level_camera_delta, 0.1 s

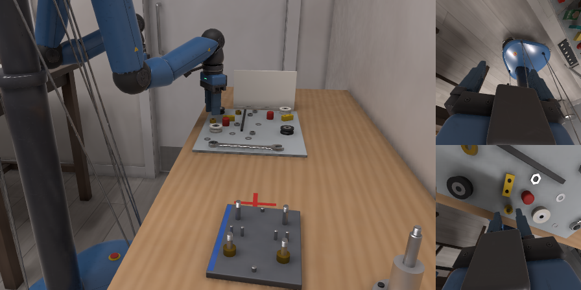R -17 373 1203, 0 100 0, 47 0 -89, 33. L -303 340 1426, 0 100 0, 47 0 -89, 94. Base. Camera 427, 0 38 92, 100 0 0

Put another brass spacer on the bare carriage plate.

R500504500500500500500 L500500500 B500500500
